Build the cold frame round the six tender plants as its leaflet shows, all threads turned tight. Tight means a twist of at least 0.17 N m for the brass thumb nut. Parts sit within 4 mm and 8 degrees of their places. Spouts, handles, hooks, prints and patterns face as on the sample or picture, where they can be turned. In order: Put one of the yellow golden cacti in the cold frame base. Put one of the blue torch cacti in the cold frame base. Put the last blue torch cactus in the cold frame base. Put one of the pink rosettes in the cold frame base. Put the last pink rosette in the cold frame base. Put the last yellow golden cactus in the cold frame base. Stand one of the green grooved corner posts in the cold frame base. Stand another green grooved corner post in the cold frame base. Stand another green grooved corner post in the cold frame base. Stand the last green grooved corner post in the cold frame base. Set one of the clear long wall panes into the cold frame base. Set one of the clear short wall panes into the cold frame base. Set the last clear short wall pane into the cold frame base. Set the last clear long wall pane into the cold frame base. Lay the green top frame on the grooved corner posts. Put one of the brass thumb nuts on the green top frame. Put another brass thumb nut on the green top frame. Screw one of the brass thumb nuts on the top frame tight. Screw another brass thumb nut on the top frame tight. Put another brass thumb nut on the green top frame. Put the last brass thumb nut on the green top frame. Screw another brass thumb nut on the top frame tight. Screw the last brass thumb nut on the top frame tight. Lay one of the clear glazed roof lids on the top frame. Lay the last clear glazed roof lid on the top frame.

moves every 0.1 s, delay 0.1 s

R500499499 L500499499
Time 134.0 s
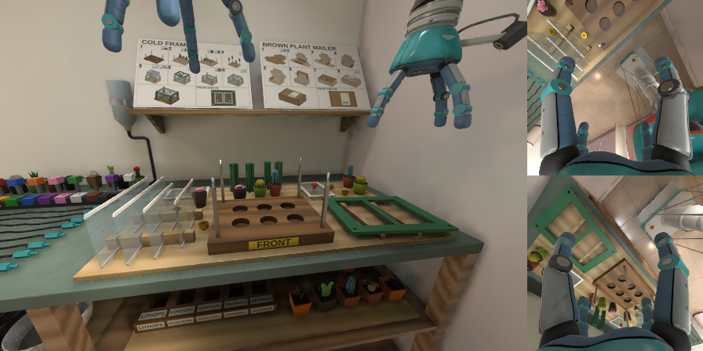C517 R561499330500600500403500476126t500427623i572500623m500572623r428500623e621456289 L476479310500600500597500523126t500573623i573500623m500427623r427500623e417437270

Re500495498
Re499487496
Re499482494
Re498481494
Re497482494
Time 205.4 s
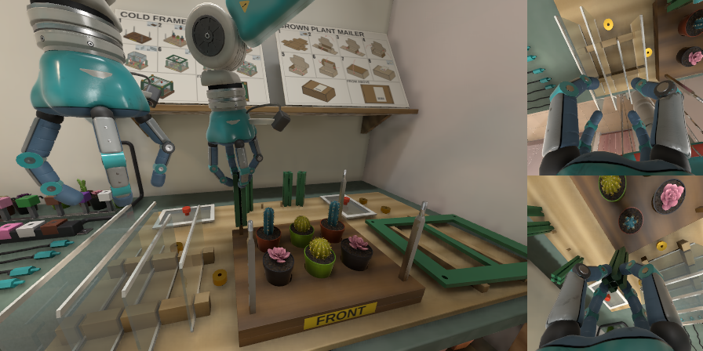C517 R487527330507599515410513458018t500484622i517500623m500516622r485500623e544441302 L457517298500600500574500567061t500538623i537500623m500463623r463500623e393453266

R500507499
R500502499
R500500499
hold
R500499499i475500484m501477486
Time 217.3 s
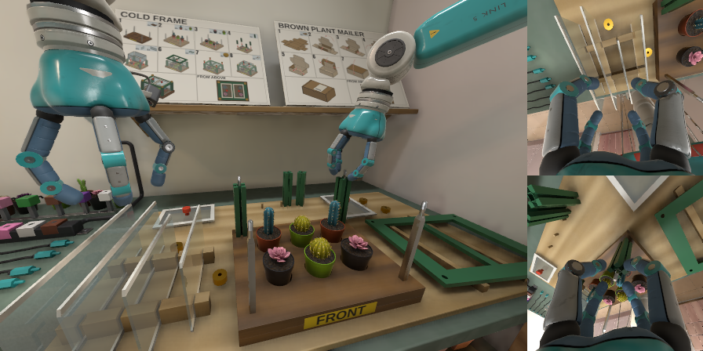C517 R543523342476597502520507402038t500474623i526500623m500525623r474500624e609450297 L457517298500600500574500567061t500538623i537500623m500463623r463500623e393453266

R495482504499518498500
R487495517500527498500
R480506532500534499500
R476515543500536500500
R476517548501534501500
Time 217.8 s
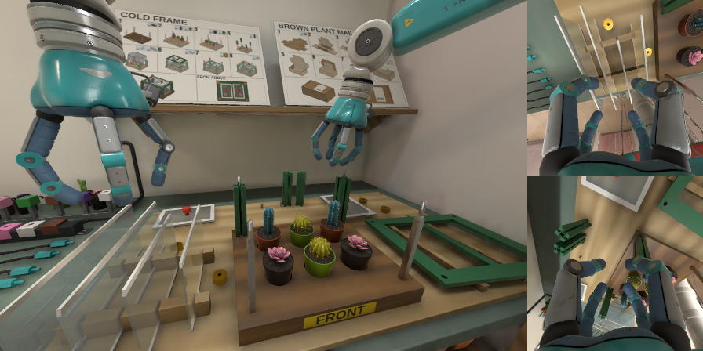C517 R536520353482598511475506403040t500473623i527500623m500527623r473500623e601446300 L457517298500600500574500567061t500538623i537500623m500463623r463500623e393453266

R481514550502530501500
R486510549502526501500
R491511538502521501500
R494512525502516502500
R498507512502509501500
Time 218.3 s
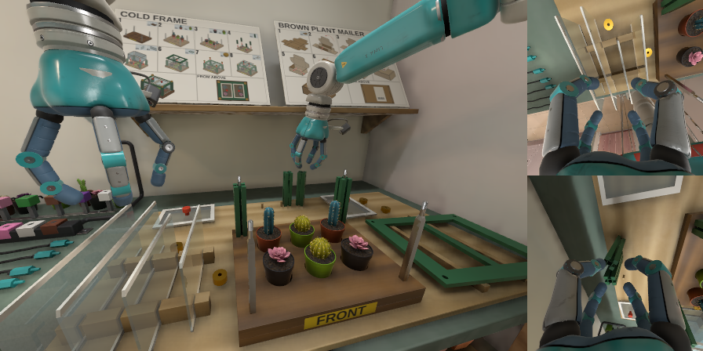C517 R528528375487597520435507424040t500473623i527500623m500527623r473500623e579456310 L457517298500600500574500567061t500538623i537500623m500463623r463500623e393453266

R500503503
R500499500501501500500
R500499499
hold
hold
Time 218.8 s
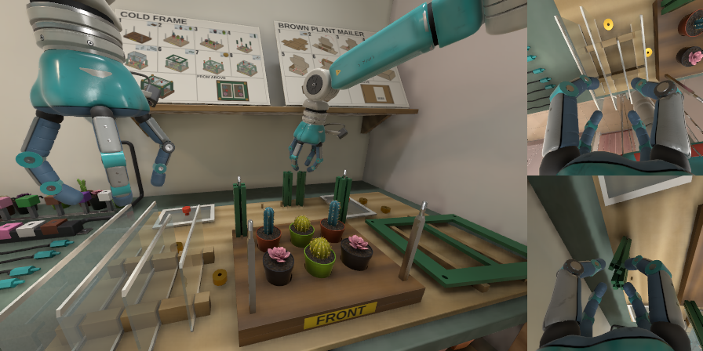C517 R527530379488597522428507431040t500473623i527500623m500527623r473500623e576458311 L457517298500600500574500567061t500538623i537500623m500463623r463500623e393453266

hold
R501507499e497502501
R501516500
R500519500
R500517500501499500500
R501510499
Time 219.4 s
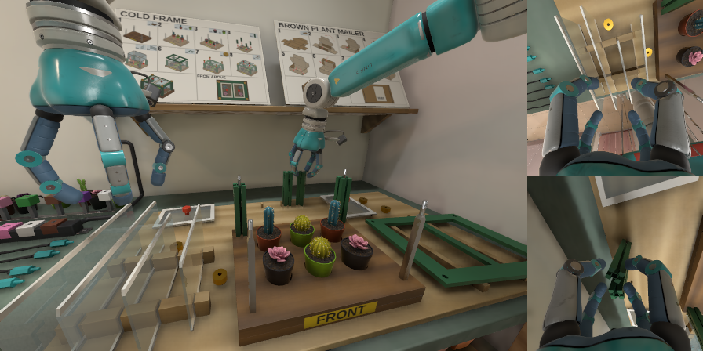C517 R528536379488597522428507431040t500473623i527500623m500527623r473500623e575461311 L457517298500600500574500567061t500538623i537500623m500463623r463500623e393453266

R501502499
hold
hold
Rt500505500i496500500m500496500r504500500
Rt500506500i495500500m500495500
Rt500506500i495500500m500495500r504500500
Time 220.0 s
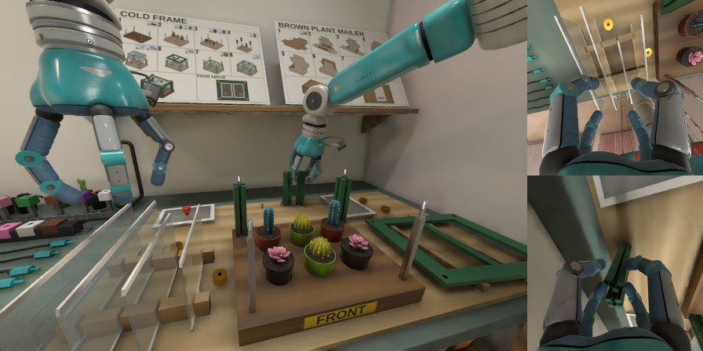C517 R528539379488597523429508430039t500474623i526500623m500526623r474500623e575462312 L457517298500600500574500567061t500538623i537500623m500463623r463500623e393453266

Rt500506500i495500500m500495500r505500500
Rt500506500i495500500m500495500
Rt500506500i495500500m500495500r505500500
Ri494500500m500494500r505500500
Rt500500499i499500499m500499499r505500500
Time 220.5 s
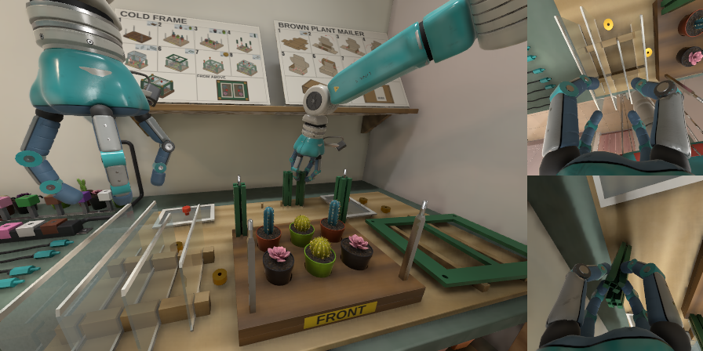C517 R528539379488597523429508430024t500483624i520500623m500520624r480500623e575462312 L457517298500600500574500567061t500538623i537500623m500463623r463500623e393453266

Rt500506497i493500497m500493497r505500498
R500499499t500513493i484500491m500483491r515500492
Rt500519490i475500486m500475486r523500486
Rt500519489i474500484m500474484r524500485
R500496499t500518490i475500485r523500486
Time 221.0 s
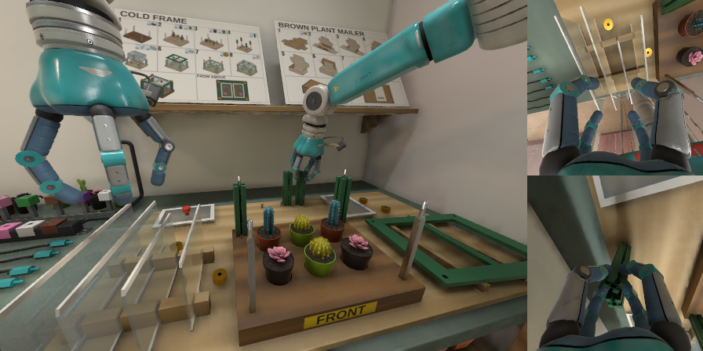C517 R528539379488597523429508430019t500485623i517500623m500518623r483500622e575462312 L457517298500600500574500567061t500538623i537500623m500463623r463500623e393453266

R500489499
R500481499
R500475495500499500500
R499473489500497500500
R499471476500496500500
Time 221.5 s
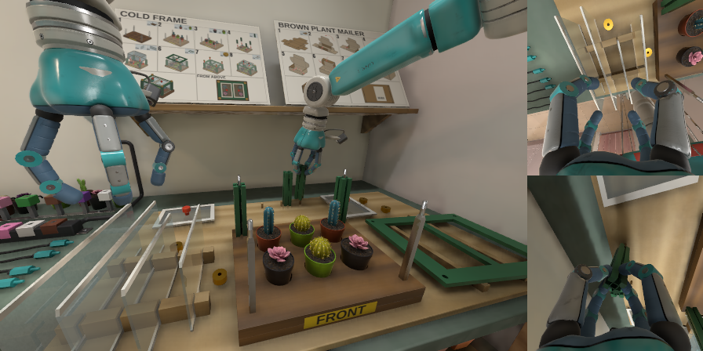C517 R528532378488597523429508430018t500486623i516500622m500517623r484500622e576458311 L457517298500600500574500567061t500538623i537500623m500463623r463500623e393453266

R499471462499495500500
R498470453499494500500
R498469448499494499500
R502469447499495499500
R506470446499494500500
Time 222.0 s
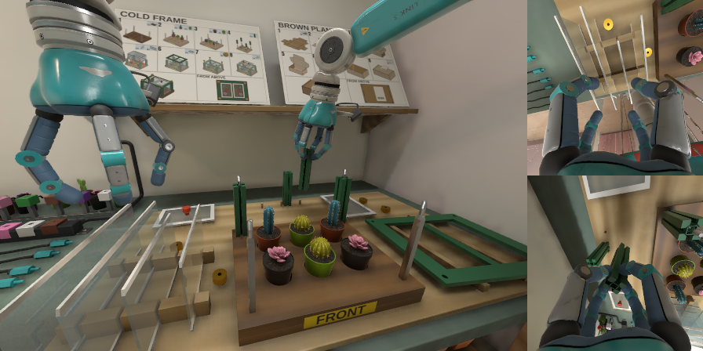C517 R527517359487597521436508423018t500486623i516500622m500517623r484500622e588442304 L457517298500600500574500567061t500538623i537500623m500463623r463500623e393453266

R512472447499493500500e530476474
R518473448499492499500
R523474449499489499500
R526475450499487500500
R530477452498486500500
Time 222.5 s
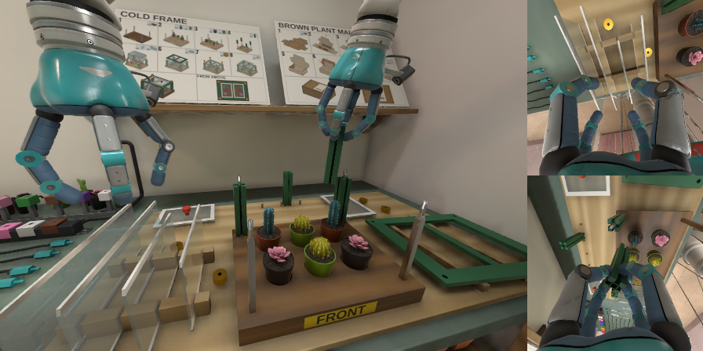C517 R533504334485597519446508416018t500486623i516500622m500517623r484500622e605431289 L457517298500600500574500567061t500538623i537500623m500463623r463500623e393453266

R532479453499486499500
R530484456499486499500
R525491461499486499500e530510469
R516501472499488500500
R507508482499490500500
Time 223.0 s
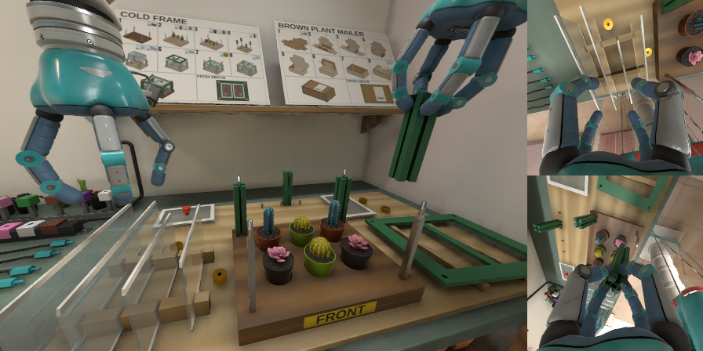C517 R549494309482597514469507405018t500486623i516500622m500517623r484500622e626435271 L457517298500600500574500567061t500538623i537500623m500463623r463500623e393453266

R502507492499494500500
R500503498
hold
hold
R500499499
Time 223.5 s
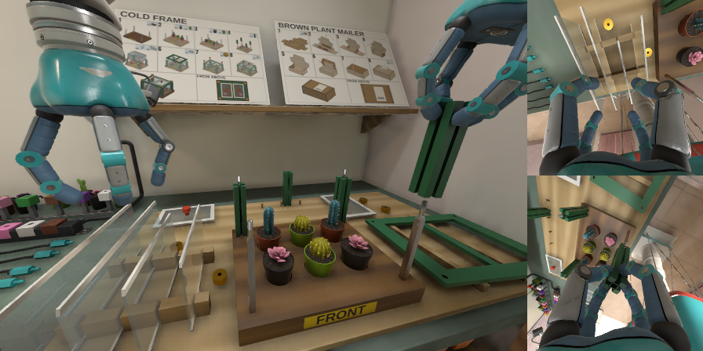C517 R552497302480597510481507402018t500486623i516500622m500517623r484500622e629437269 L457517298500600500574500567061t500538623i537500623m500463623r463500623e393453266

hold
R500499499500499500500
hold
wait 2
R500499500500495499500
R501501500499490498500
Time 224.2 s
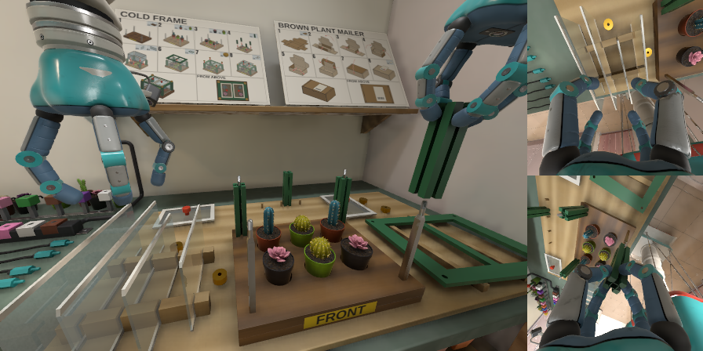C517 R552497302480597510481506402018t500486623i516500622m500517623r484500622e629437269 L457517298500600500574500567061t500538623i537500623m500463623r463500623e393453266

R501502501499489498500
R501501501500490498500
R500501500500494499500
R500502499
R500503499
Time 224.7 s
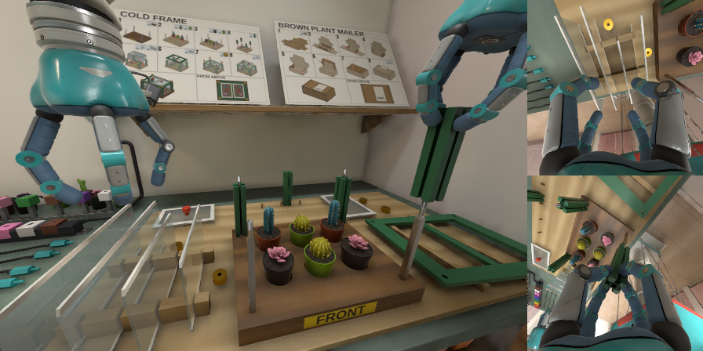C517 R552499303482598506498506400018t500486623i516500622m500517623r484500622e628437270 L457517298500600500574500567061t500538623i537500623m500463623r463500623e393453266

R500503499
R500503499t500517490m501474484
R500502499m501474484
Rm501475484
Rm501475484
